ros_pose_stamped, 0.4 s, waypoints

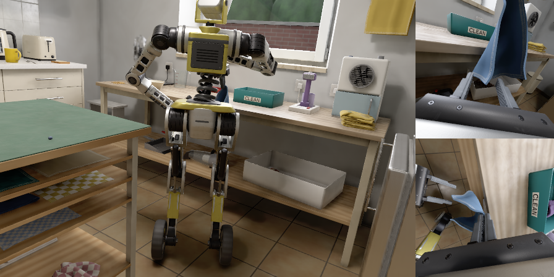R 367 -103 910, 32 -19 -93, 81 -46 37, 3. L 344 -26 738, 44 -89 -12, -90 -45 -1, 51. Base. Camera -1495 -13 1121, 96 -1 -28, 1 -100 8
right_pose: {position: {x: 0.3665, y: -0.1030, z: 0.9098}, orientation: {x: 0.849, y: 0.493, z: 0.091, w: 0.167}}
right_gripper: {position: 0.0027}
left_pose: {position: {x: 0.3439, y: -0.0259, z: 0.7379}, orientation: {x: 0.635, y: -0.396, z: 0.565, w: 0.348}}
left_gripper: {position: 0.0512}
base: {forward: 0.0000, left: 0.0000, turn_left: 0.000}

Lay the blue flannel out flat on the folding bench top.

right_pose: {position: {x: 0.3664, y: -0.1029, z: 0.9098}, orientation: {x: 0.848, y: 0.494, z: 0.091, w: 0.168}}
right_gripper: {position: 0.0000}
left_pose: {position: {x: 0.3541, y: -0.0455, z: 0.7350}, orientation: {x: 0.628, y: -0.389, z: 0.573, w: 0.355}}
base: {forward: 0.0000, left: -0.0001, turn_left: 0.000}
